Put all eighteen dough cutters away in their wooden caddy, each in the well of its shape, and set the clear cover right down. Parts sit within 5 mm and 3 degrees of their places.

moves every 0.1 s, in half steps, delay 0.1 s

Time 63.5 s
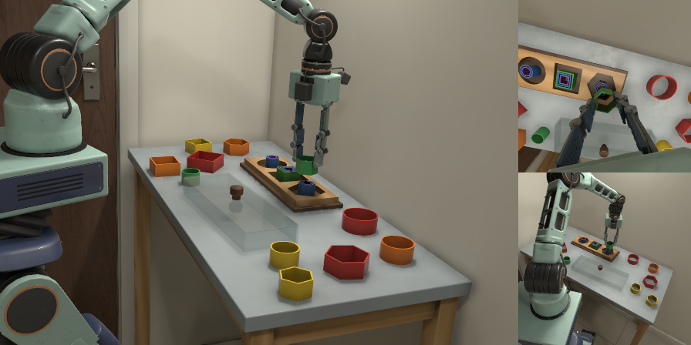C518 R533601593499600500578501437043e455492585

R503516507
R500510502
hold
hold
R500500500
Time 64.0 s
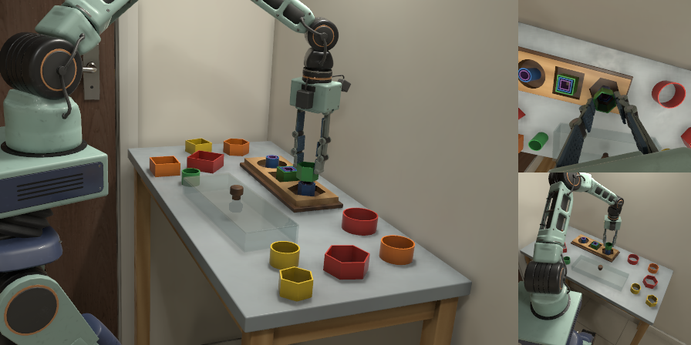C518 R534605596499600501579501438043e457495586

hold
hold
R502504500
R502510502
R502520502500498500500
R500526500
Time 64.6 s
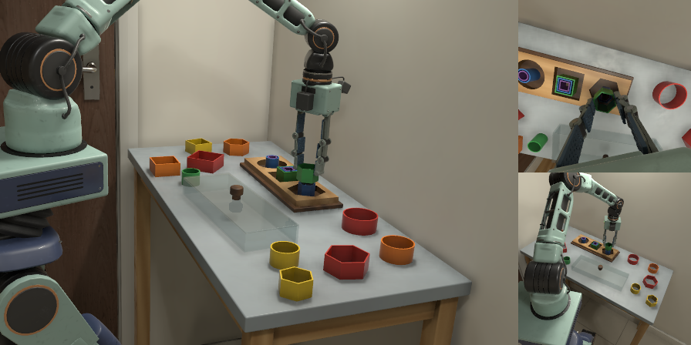C518 R534606596499600501579501439043e457495586

R500530498
R500532498
R500528500
R498520500
R500510500
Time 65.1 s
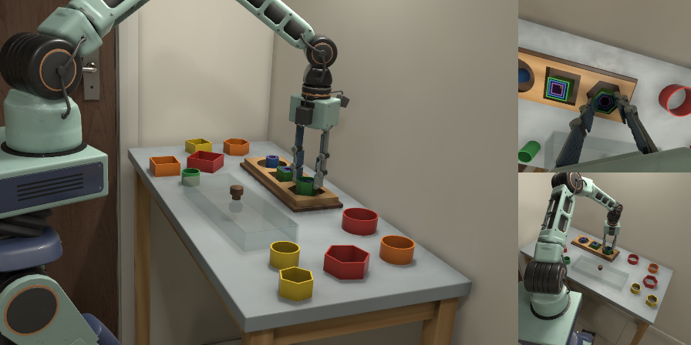C518 R534614596499600500579501439043e460499587

R502504500500500500511
hold
hold
hold
hold
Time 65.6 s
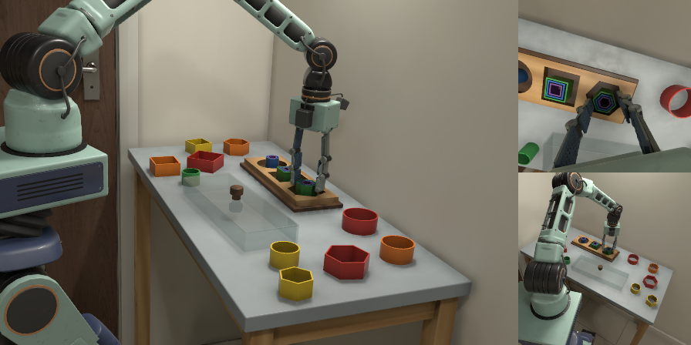C518 R534615596499600500579501439054e460500588

hold
R498482500
R494466501500502500500
R474458508500506500500
R449466514500512500500
R424478520500516500500e437462512
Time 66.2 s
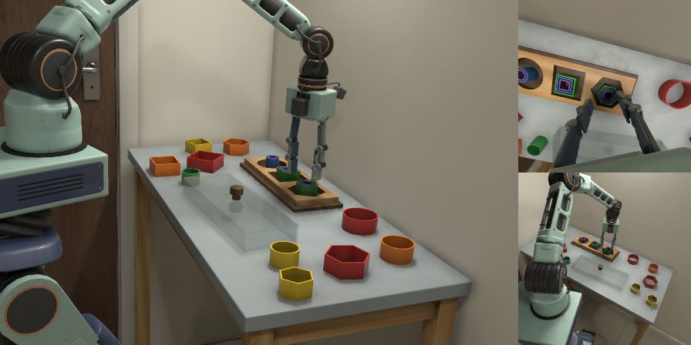C518 R530608597499600501577501437054e457495587

R409492524500520500503e428464517
R403500527498522500500
R403500525498522500500
R403498525500522502500
R403498527500522502500
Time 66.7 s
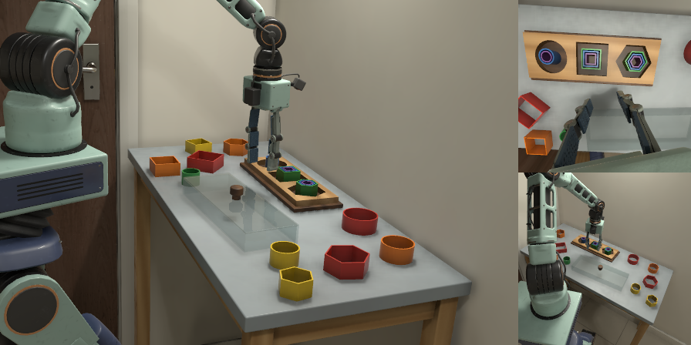C518 R505606603500600501563500423057e438485589

R405500526498522502500
R401500527500522502500e429482501
R403500525500520500500
R407500526500520500500
R420510522500518502500
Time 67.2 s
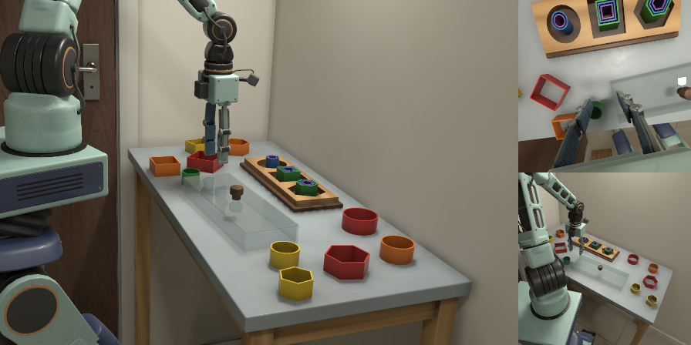C518 R478606610501600501546500411057e418478588

R437518516500514502500
R464524511498508502500
R487524504
R498516502
hold
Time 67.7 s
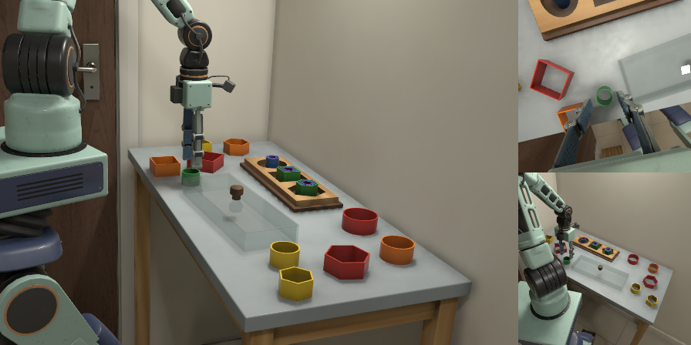C518 R467611614500600500538499407057e410478589

R500500500
hold
hold
hold
R498510500
R498522500
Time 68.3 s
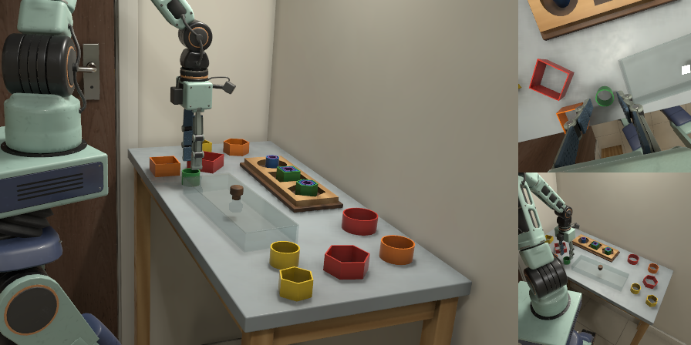C518 R467612614500600500538500408057e411479590

R500528500
R500528500
R500520500
R500512500
hold
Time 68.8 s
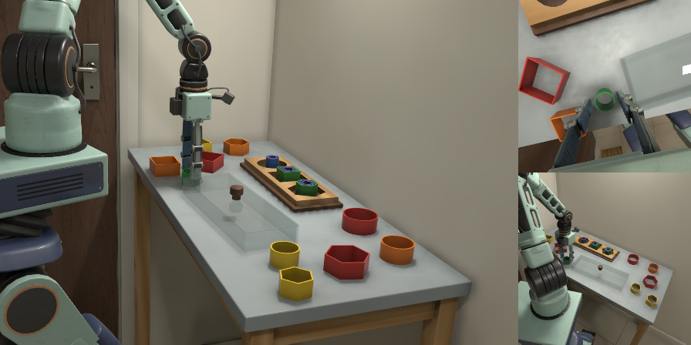C518 R467618614500600500538500408057e413482593

hold
R498500500502500500483
hold
hold
R500502500
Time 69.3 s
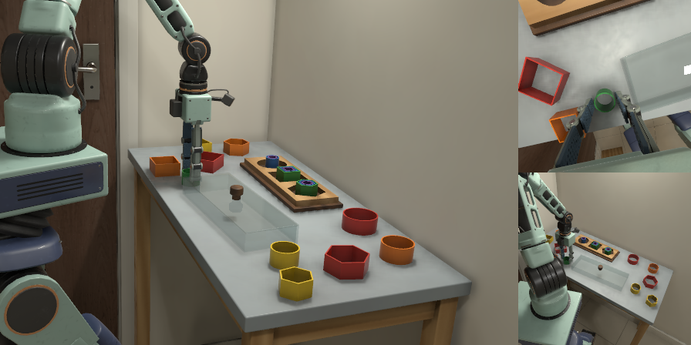C518 R466619614500600500538500408044e414481593

hold
hold
R502482500
R506462503e480488487
R524452514e487494494
R548456528e507504505
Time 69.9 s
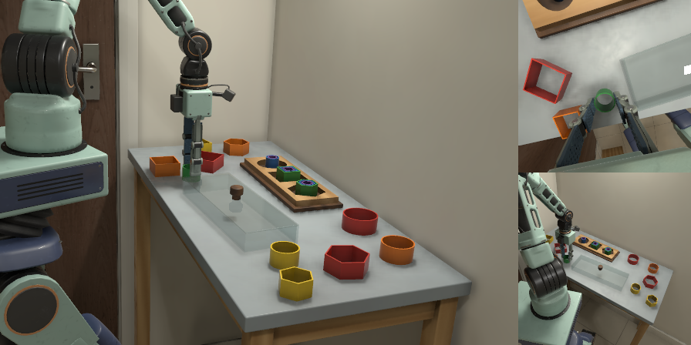C518 R467615614500600501538501407043e412480591

R574466542
R589476550
R593480553
R593480553
R593480551
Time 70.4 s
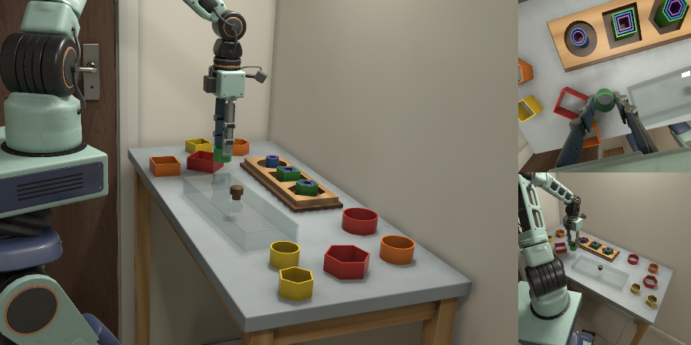C518 R487605625499600500538500408043e420486597

R591482551e557550525
R582484547e553550521
R572488542e552546514
R552502530
R535516520
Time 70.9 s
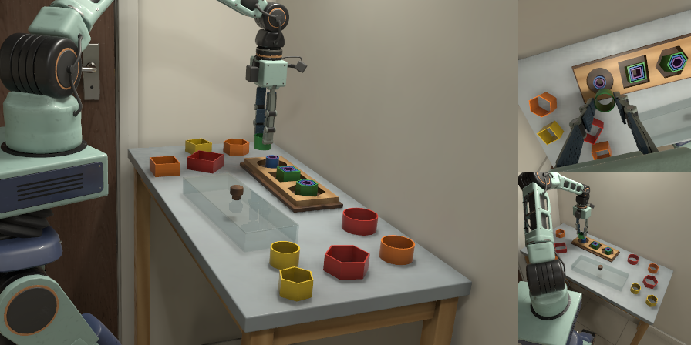C518 R510601639499600499538500408043e436500603

R519520511
R507516505
R500510502
hold
R500502500
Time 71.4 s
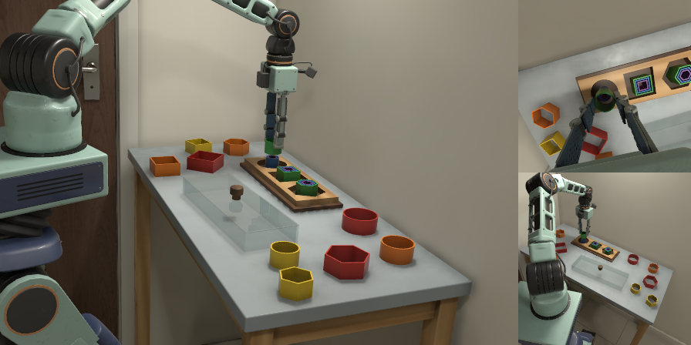C518 R515604641500600500538500408043e441505605

hold
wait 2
R500504500
R500510500
R500520500
R500526500
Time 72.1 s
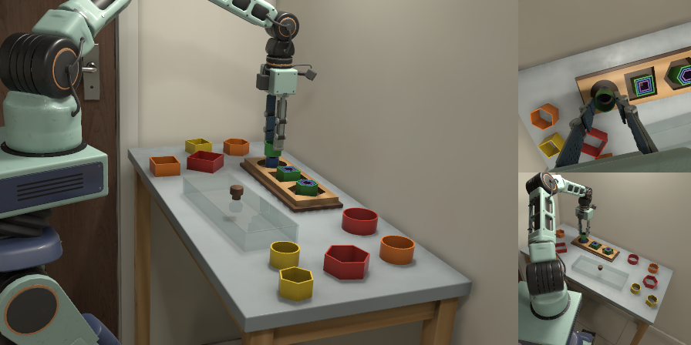C518 R515606642500600500538500408043e441506605

R500532500
R500534500
R500528500
R500518500
R500510500
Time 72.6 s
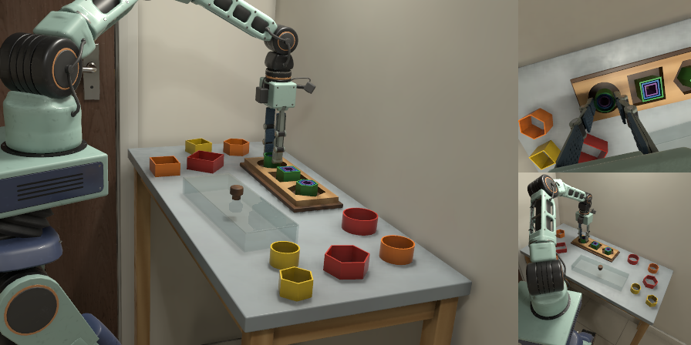C518 R515614642500600500538500408043e443509606

R500506500500500500510
hold
hold
hold
hold
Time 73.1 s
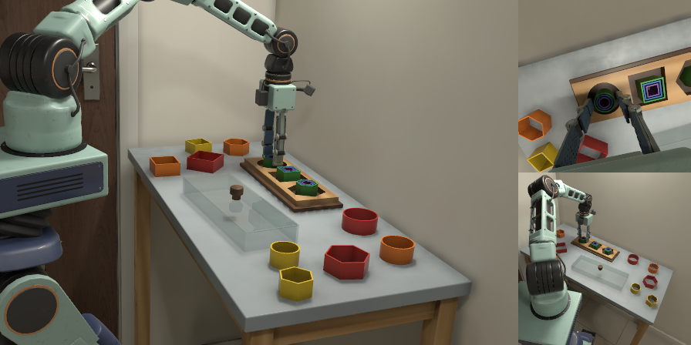C518 R515615642500600500538500408053e443510607

hold
R500482500
R495464503
R477456517500498500500
R454462533500494500500e463482506
R433478550500490500500e449486512
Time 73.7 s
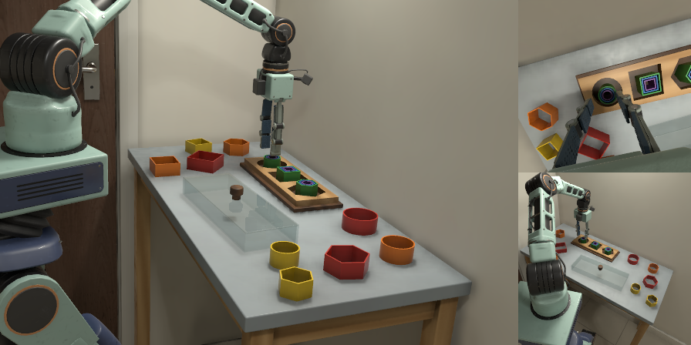C518 R512608644500600500539500408053e441506606

R420492558500488500514e447492516
R415500562500488500500
R415500562500488500500
R415500562500486500500
R415500564500486500500
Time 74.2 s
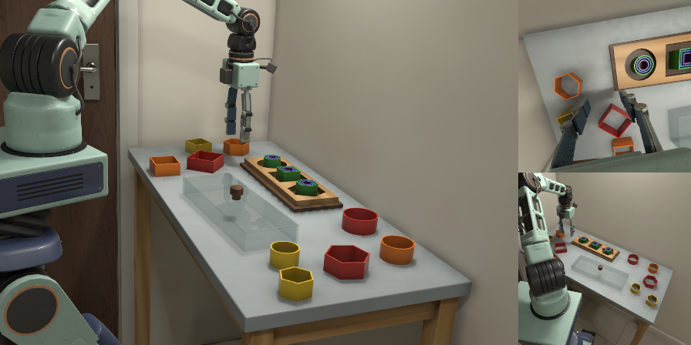C518 R490606660500600501549500413067e426504609

R415500564500488502500
R417502562500488502500e459516516
R431510552500490500500
R443518540500492500500
R468524523
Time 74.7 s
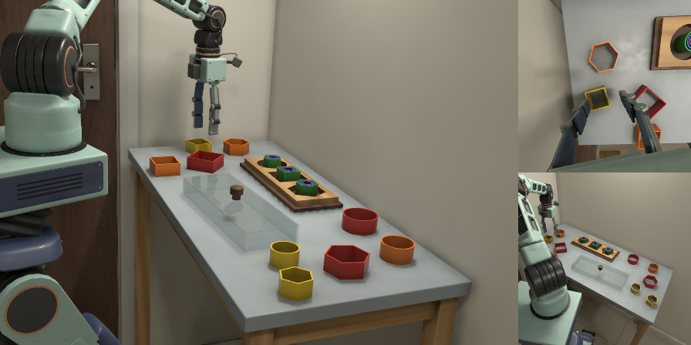C518 R468608676500600500559500419067e415507613

R488524510
R498516502
hold
hold
R500500500
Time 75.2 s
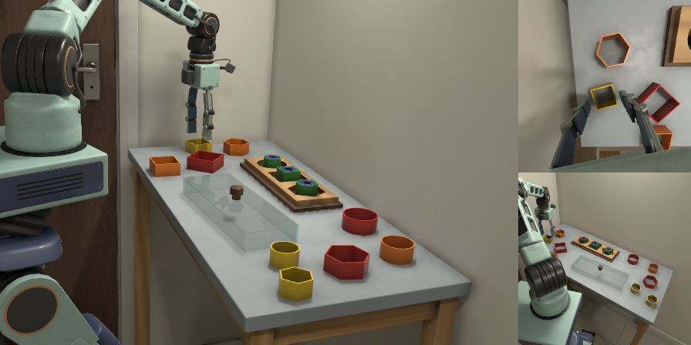C518 R465612678500600500560500420067e414510614

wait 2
R500510500
R500522500500498500500
R500528500
R500526500
R500520500
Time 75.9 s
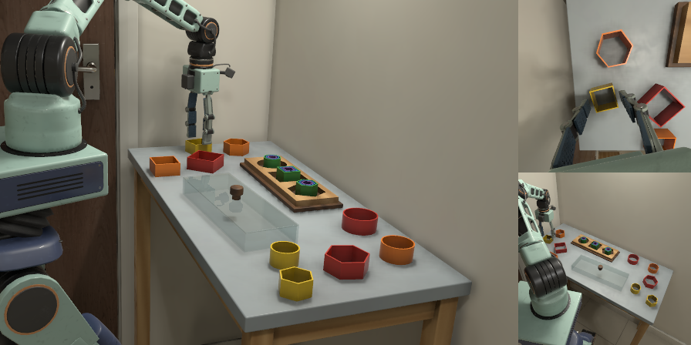C518 R465615678500600500560500420067e414511615

R500512500
hold
hold
R500500502500500500482
hold
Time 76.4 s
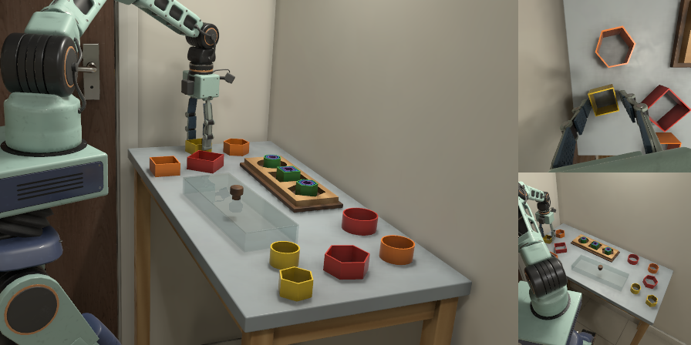C518 R465618678500600500560500420067e414513616

R500502500
hold
hold
hold
R500484498
R505464497
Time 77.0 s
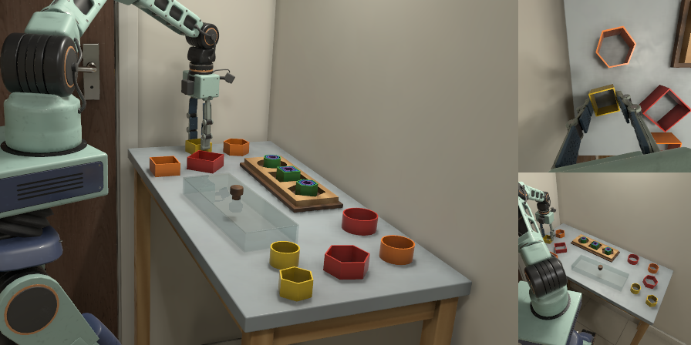C518 R465618678500600500560500420052e415513616

R517448484500502500500
R531446470500504500500
R551456449500506500500e513466480
R565470435498508500500e519472481
R570482430498510502500e527476482
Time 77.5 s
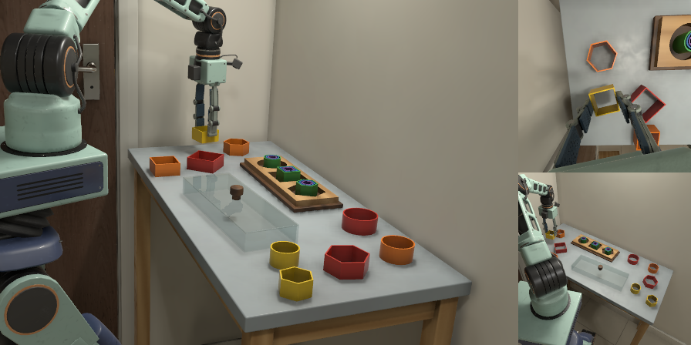C518 R472607671500600501558500419052e416505611

R570488430500510500500e531478483
R570492428500508500500
R570490428498508500500
R572492428498510500500
R572492428500510500500
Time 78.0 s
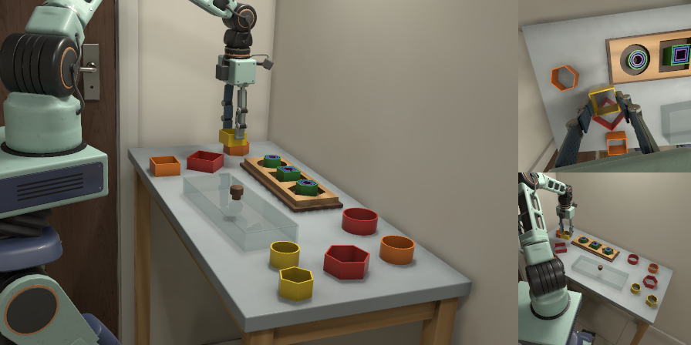C518 R491603652500600501551501414052e425499606

R572492428500508500500e537494484
R570492428498508498500
R570492430498510498500
R570492430500510500500
R563494435500508500500
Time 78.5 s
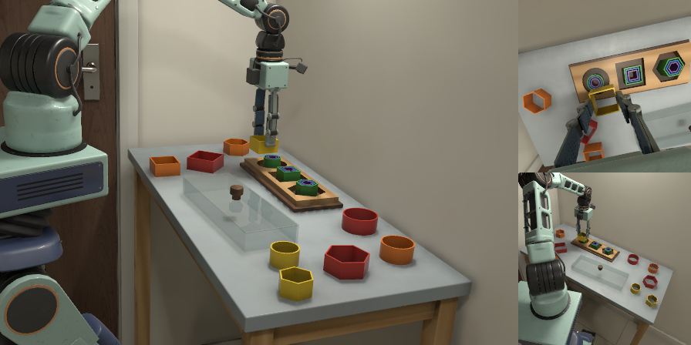C518 R511601632500600500543500410052e436497601

R555498444498506498500
R538510463498504498500e525512496
R524522475e518516501
R510522487500502500500e512512504
R503514496e506506503
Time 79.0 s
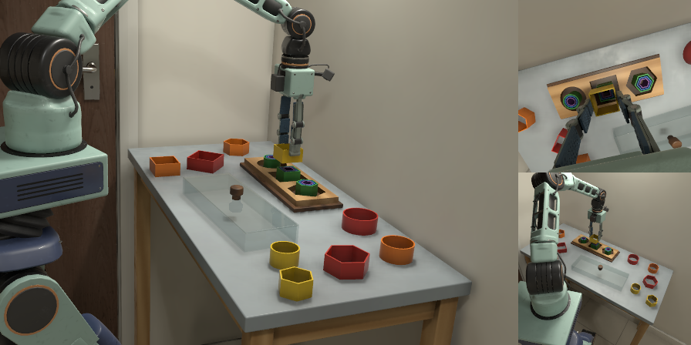C518 R524603619500600500538500408052e446499598

R500508500e502504502
R500506500
hold
hold
R500504500
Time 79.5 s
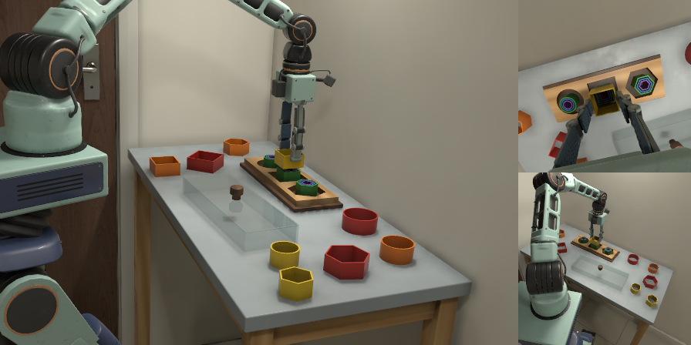C518 R524605619500600500538500407052e446500598

R500510500
R500520500
R500528500
R500532500
R502532500
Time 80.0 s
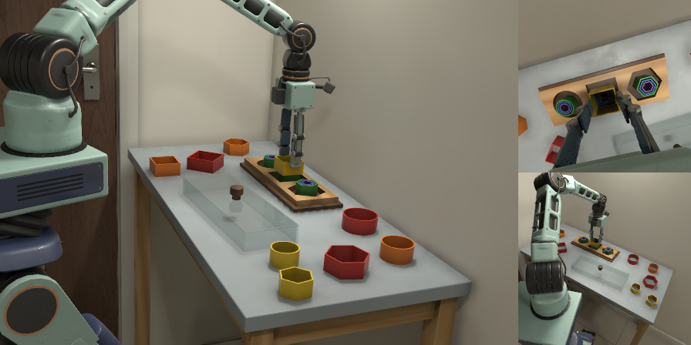C518 R524610619500600500538500407052e447502599

R500526500
R500518502
R500512502
R500506500500500500511
hold
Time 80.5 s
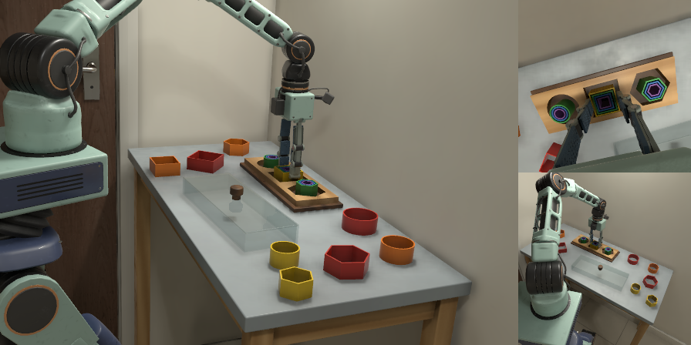C518 R524615619500600500538500407052e449504600

hold
hold
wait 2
R500482500
R501464494
R500456474500498500500
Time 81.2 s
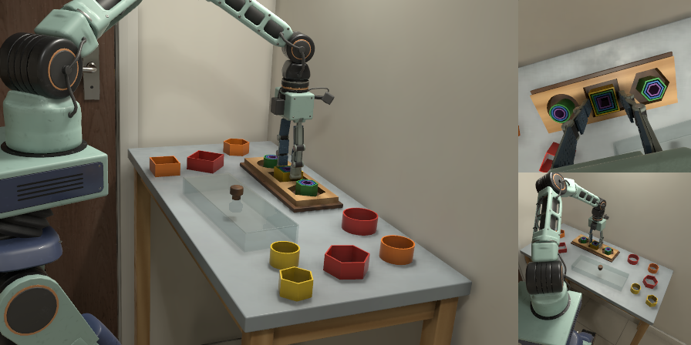C518 R524614619500600500538500407063e449504600

R499462445e491466480
R499476417500496500500
R499494405500496500504
R501500393500496500500
R499500392500496502500
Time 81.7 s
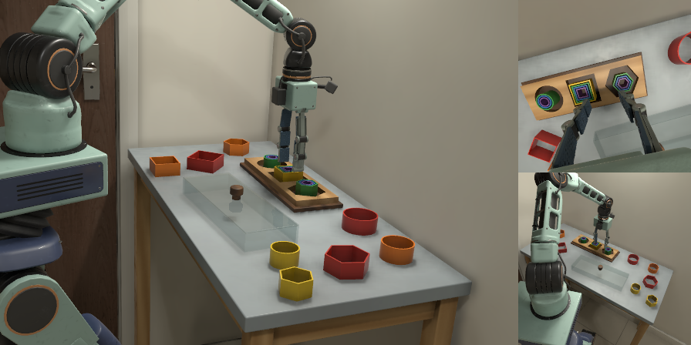C518 R524606602500600501540500408065e447494593

R498498394498496502500
R498500396498496500500e513480468
R498500396498496500500
R498500394498496500500
R498498394498496500500
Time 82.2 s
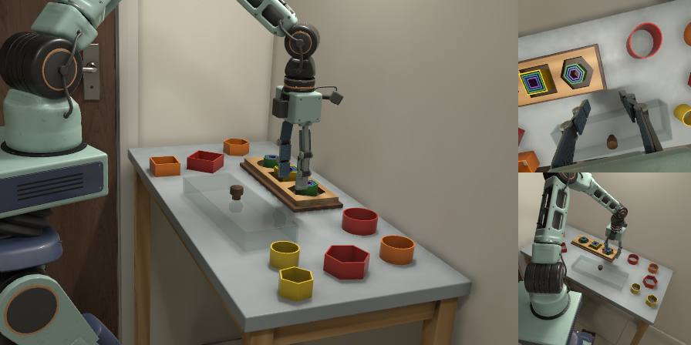C518 R524606573500600501544500410067e452487582

R496498396500496502500
R498500396500496500500
R500500395498496500500e525496459
R499500392498496500500e524498461
R498500394498496500500
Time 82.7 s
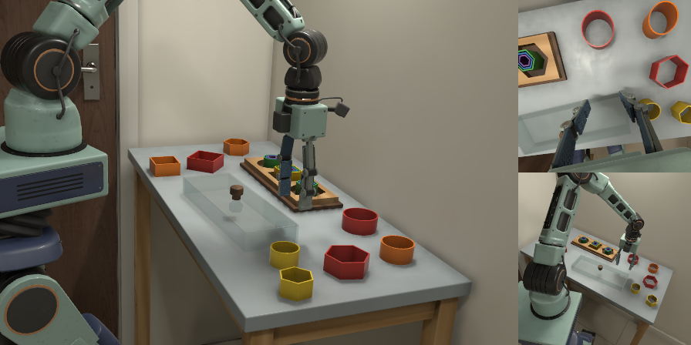C518 R523606544500600501547501412067e458483569

R498498394498496500500
R498498394498496502500
R498500394500496500500
R498500396500496500500
R496500394498496500500
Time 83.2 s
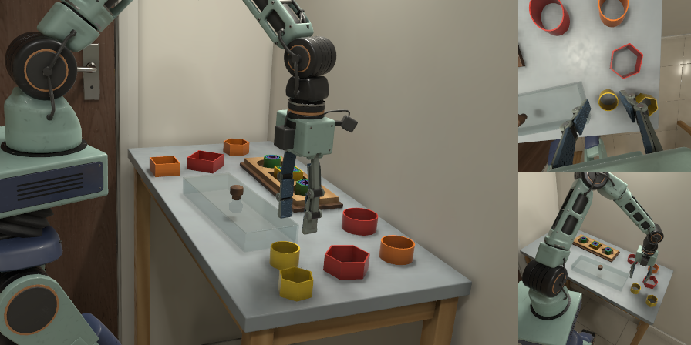C518 R523606516500600501551501414067e466483555

R498502396498496500500e528516452
R500510413500496500500
R499518431
R498522461
R499524484
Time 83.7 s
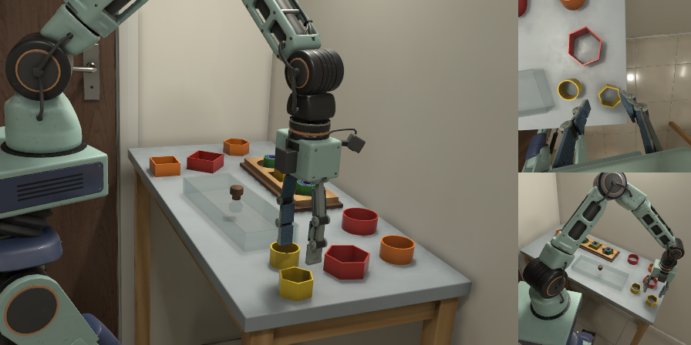C518 R523608490500600501554501416067e473487541

R500514498
R500506500498500500500
hold
hold
hold
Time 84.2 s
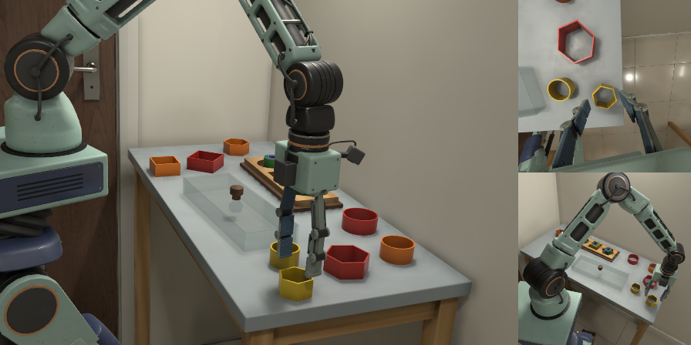C518 R522611488500600500554500416067e475489540

R500512500
R500524500
R500530500
R500528500
R500520500
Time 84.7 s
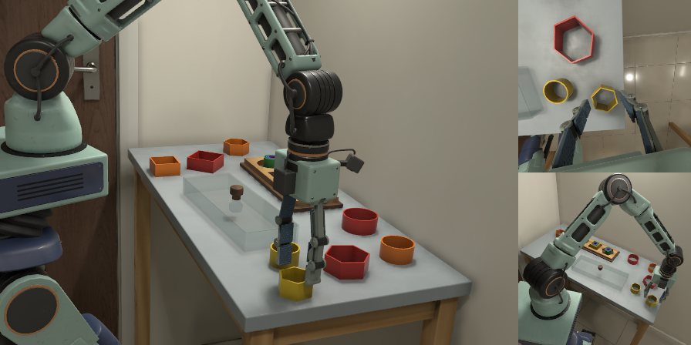C518 R523616488500600500554500416067e477491539

R500510500
R500504500
hold
hold
R500500500500498500482
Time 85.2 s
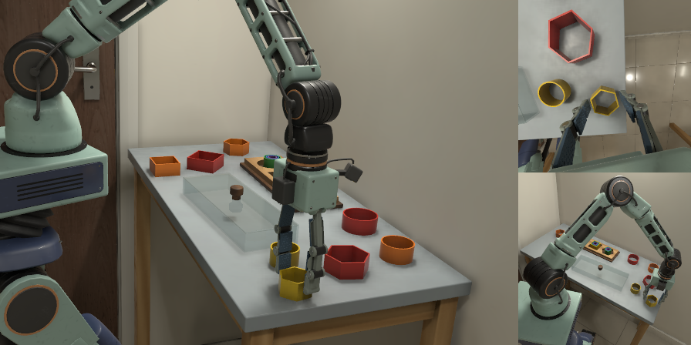C518 R522619488500600500554500416067e478492538

hold
R500500500500500500500
hold
hold
hold
R500482500
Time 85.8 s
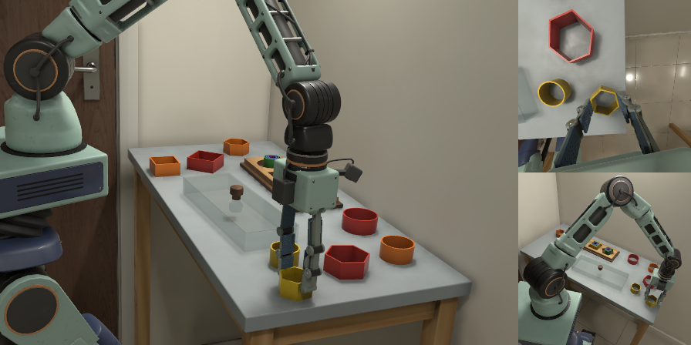C518 R522619488500600500554500416052e478492538

R501462504
R503448521500498500500e476476525
R505446543500496500500e470472538
R507458570500494500500
R510472593500492502500
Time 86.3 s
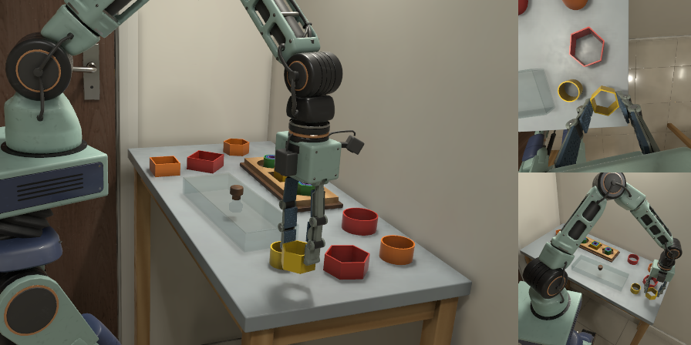C518 R523607495501600500556500417052e473487543

R512486601500490502500
R512492603500490500500
R512494603502492500500
R510492603502492500500e478498547
R510494603502490500500
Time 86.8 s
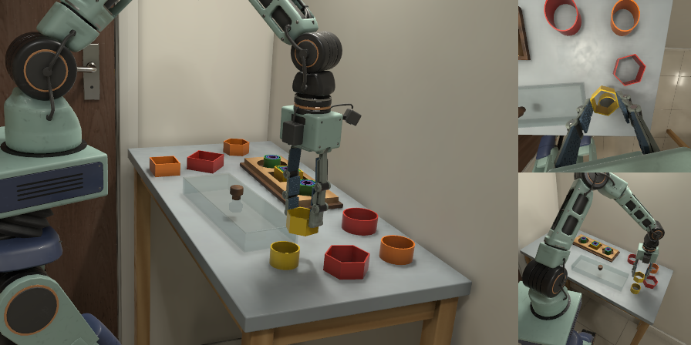C518 R526604523500600500563500422052e465483556

R510494603500490500500
R512494603500490500500
R512494603502490500500
R510494601502492500500
R512494603502492500500
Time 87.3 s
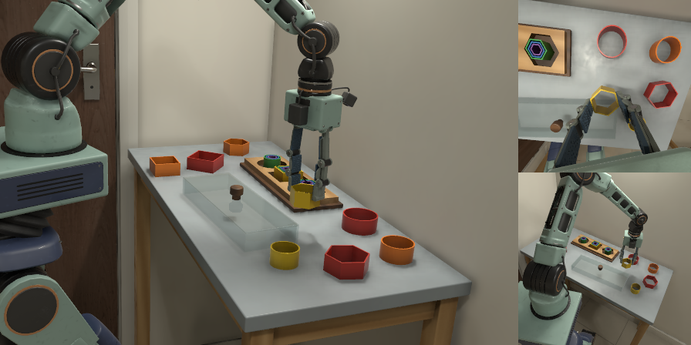C518 R529602551500600500570500428052e459483568

R510494603500490500500e487516543
R512494603500490500500e489518543
R512494603502490500500e492520537
R510496601502490500500
R510496593502492498500
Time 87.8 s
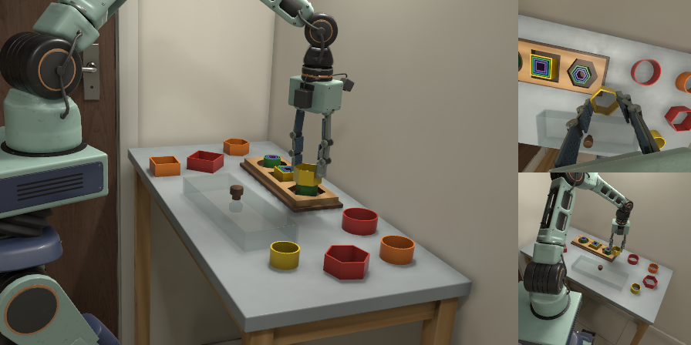C518 R532600579499600500576501435052e456488579

R508500578500494498500
R505510556500494500500
R504522537
R503522517
R501516504
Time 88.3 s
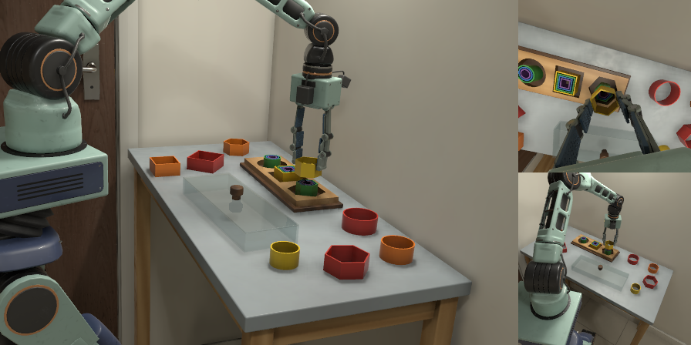C518 R534603596499600499579500439052e456494586

R500510500
hold
hold
R500500500
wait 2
R500504502
R500510502500498500500
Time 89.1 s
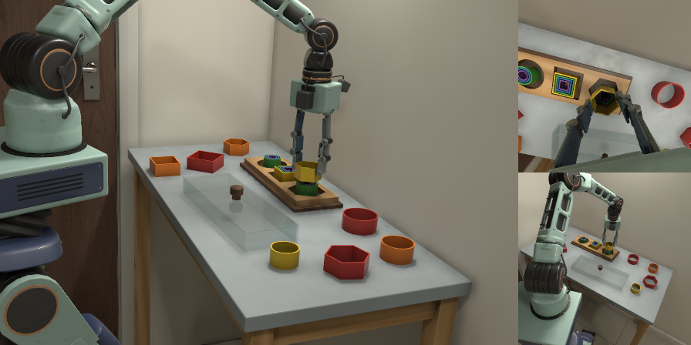C518 R534605596500600500579500439052e457495586

R500518500
R500528500
R500532500
R500532500
R500526500
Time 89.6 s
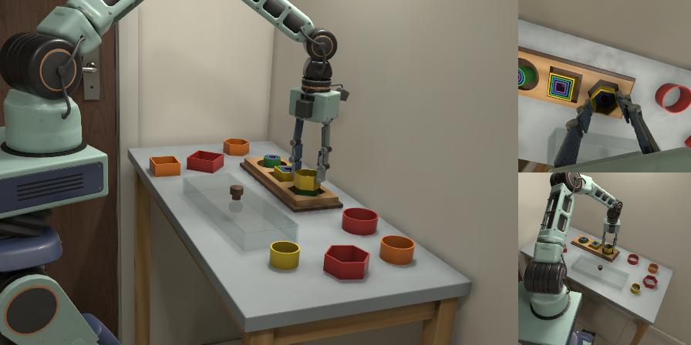C518 R534611596499600499580500439052e459497587

R500520500
R500512500
R500506500500500500511
hold
hold
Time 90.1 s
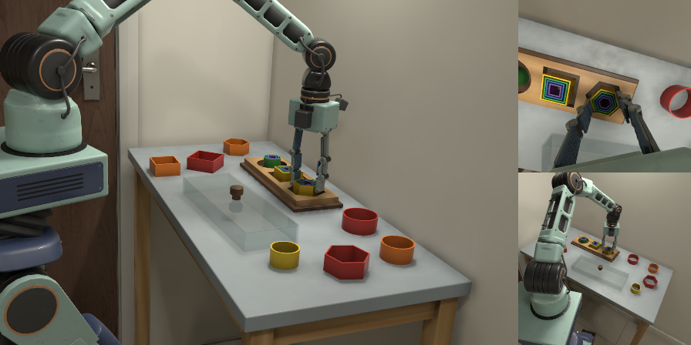C518 R534616596500600500579500439055e460500588

hold
hold
hold
R500480498e491494503
R499462494
R494456475500504500500
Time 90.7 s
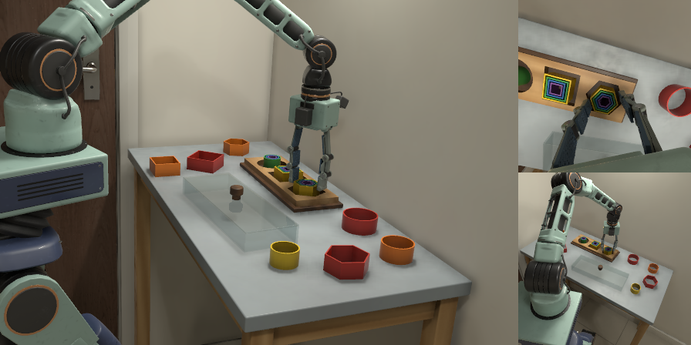C518 R534613596500600500579500439063e459499588

R490462448500510500500
R486478423500516500500
R482492406500518500504
R483498400500518500500
R482500398500518502500
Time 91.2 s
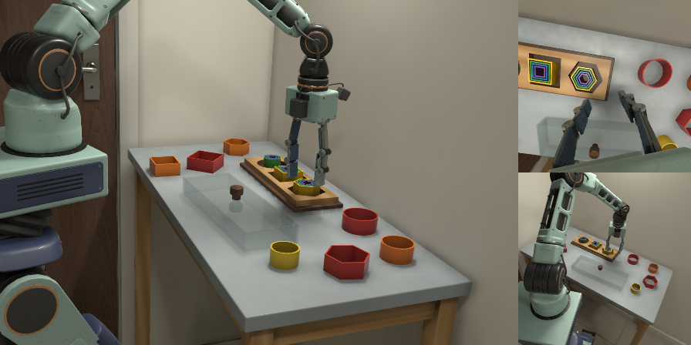C518 R530606577500600500572500430066e456490581

R480500396500520502500e505482470
R482500398498520500500
R481500400498518500500
R482498398500518500500
R482498396500520500500
